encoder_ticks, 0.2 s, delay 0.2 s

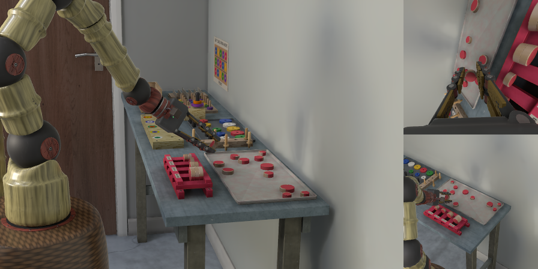R joints -25 -20 54 107 -100 33 22, 583 90 100, 76 -25 -60, -64 -13 -76, 28. Torso joints 81. Base. Camera -275 -1408 600, 47 84 -27, 88 -48 1
1767,1822,2661,3271,915,2428,2297,28,81,0,0,2048

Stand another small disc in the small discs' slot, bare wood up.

1658,1792,2745,3364,681,2711,2102,19,81,0,0,2048
